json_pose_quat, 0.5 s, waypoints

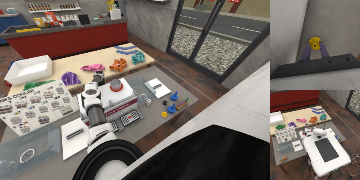R 903 -49 32, -9 18 -98, 87 50 2, 30. Base. Camera 238 -40 742, 58 -34 -74, -51 -86 0
{"arm": {"position": [0.903, -0.049, 0.032], "rotation": [0.085, -0.496, -0.862, -0.058], "gripper": 0.030}, "base": [0.000, 0.000, 0.000]}

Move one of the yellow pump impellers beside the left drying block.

{"arm": {"position": [0.903, -0.049, 0.034], "gripper": 0.000}}
